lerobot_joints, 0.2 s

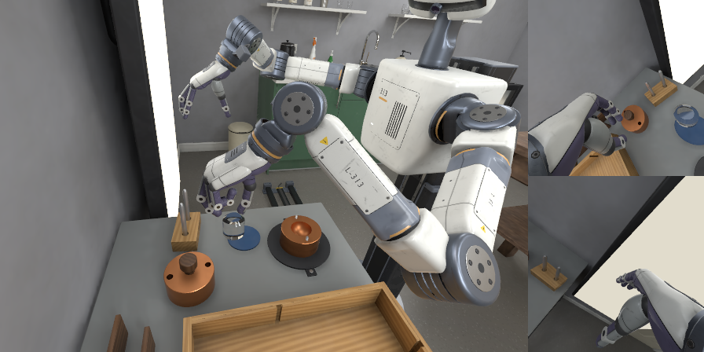R joints 92 29 -71 91 -120 91 -124, 636 -104 272, 0 0 -100, 100 0 0, 96, tips 15 -12 123, 21 106 124, 4 106 125, -13 107 122, -28 104 102. L joints 61 40 -33 100 52 -95 24, 614 244 219, -1 0 -100, -98 19 1, 26, tips 15 -25 125, 24 -65 126, 6 -67 126, -10 -40 66, -21 -39 59. Torso joints 677. Camera 655 618 529, -22 -81 -54, -97 22 7
{"right_j1.pos": 92.4, "right_j2.pos": 29.5, "right_j3.pos": -71.0, "right_j4.pos": 91.1, "right_j5.pos": -119.6, "right_j6.pos": 90.8, "right_j7.pos": -123.7, "right_grip.pos": 100, "right_thumb_x.pos": 14.9, "right_thumb_y.pos": -12.0, "right_thumb_z.pos": 123.1, "right_index_x.pos": 21.1, "right_index_y.pos": 105.6, "right_index_z.pos": 124.2, "right_middle_x.pos": 3.9, "right_middle_y.pos": 106.3, "right_middle_z.pos": 125.3, "right_ring_x.pos": -12.6, "right_ring_y.pos": 106.7, "right_ring_z.pos": 121.6, "right_little_x.pos": -28.1, "right_little_y.pos": 104.3, "right_little_z.pos": 102.2, "left_j1.pos": 61.0, "left_j2.pos": 40.0, "left_j3.pos": -33.2, "left_j4.pos": 100.0, "left_j5.pos": 52.2, "left_j6.pos": -95.4, "left_j7.pos": 24.1, "left_grip.pos": 27, "left_thumb_x.pos": 15.0, "left_thumb_y.pos": -25.4, "left_thumb_z.pos": 124.6, "left_index_x.pos": 23.9, "left_index_y.pos": -64.9, "left_index_z.pos": 125.5, "left_middle_x.pos": 6.3, "left_middle_y.pos": -66.9, "left_middle_z.pos": 125.5, "left_ring_x.pos": -9.8, "left_ring_y.pos": -40.0, "left_ring_z.pos": 66.2, "left_little_x.pos": -20.9, "left_little_y.pos": -38.9, "left_little_z.pos": 59.2, "t1.pos": 677.0}

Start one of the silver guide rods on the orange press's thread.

{"right_j1.pos": 92.3, "right_j2.pos": 29.5, "right_j3.pos": -71.0, "right_j4.pos": 91.1, "right_j5.pos": -119.6, "right_j6.pos": 90.7, "right_j7.pos": -123.7, "right_grip.pos": 100, "right_thumb_x.pos": 14.9, "right_thumb_y.pos": -12.0, "right_thumb_z.pos": 123.1, "right_index_x.pos": 21.1, "right_index_y.pos": 105.6, "right_index_z.pos": 124.2, "right_middle_x.pos": 3.9, "right_middle_y.pos": 106.3, "right_middle_z.pos": 125.3, "right_ring_x.pos": -12.6, "right_ring_y.pos": 106.7, "right_ring_z.pos": 121.6, "right_little_x.pos": -28.1, "right_little_y.pos": 104.3, "right_little_z.pos": 102.2, "left_j1.pos": 63.6, "left_j2.pos": 31.8, "left_j3.pos": -37.7, "left_j4.pos": 91.8, "left_j5.pos": 48.3, "left_j6.pos": -91.2, "left_j7.pos": 21.7, "left_grip.pos": 21, "left_thumb_x.pos": 15.0, "left_thumb_y.pos": -29.4, "left_thumb_z.pos": 124.6, "left_index_x.pos": 23.9, "left_index_y.pos": -63.0, "left_index_z.pos": 125.5, "left_middle_x.pos": 6.6, "left_middle_y.pos": -63.8, "left_middle_z.pos": 125.5, "left_ring_x.pos": -9.8, "left_ring_y.pos": -40.1, "left_ring_z.pos": 65.9, "left_little_x.pos": -20.7, "left_little_y.pos": -38.9, "left_little_z.pos": 59.2, "t1.pos": 677.0}
